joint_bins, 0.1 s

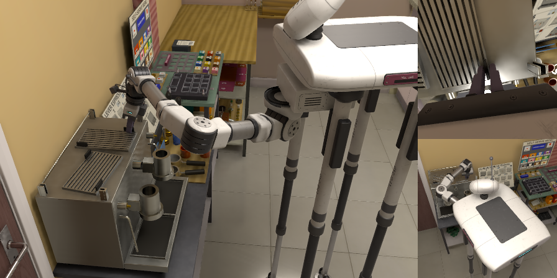R joints -35 104 81 101 86 87 -53, 764 -164 369, 25 -6 -97, -26 -96 0, 11. Torso joints 687. Base. Camera 651 1141 1211, -11 -81 -57, -99 14 0

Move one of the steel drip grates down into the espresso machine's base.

128 128 128 128 128 128 128 0 128 128 128 128
